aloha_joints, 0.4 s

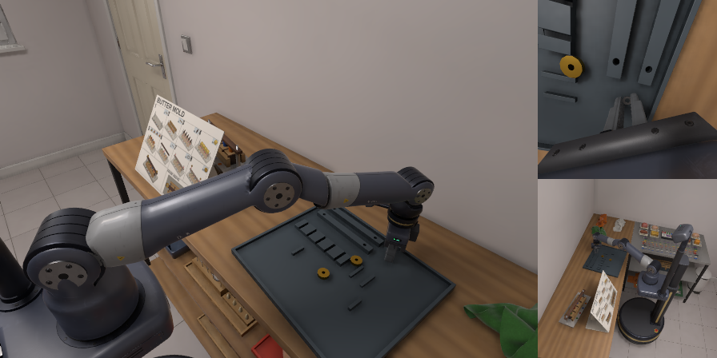R joints 26 83 15 0 82 40, 678 -299 21, 0 0 -100, 91 41 0, 15. Torso joints 575. Base. Camera 70 -501 649, 55 61 -57, 74 -67 0
[0.451, 1.449, 0.269, 0.001, 1.423, 0.700, 0.13, 0.575, 0.000, 0.000, 0.000]

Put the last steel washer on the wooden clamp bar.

[0.389, 1.281, 0.490, 0.000, 1.371, 0.762, 0.11, 0.575, 0.000, 0.000, 0.000]
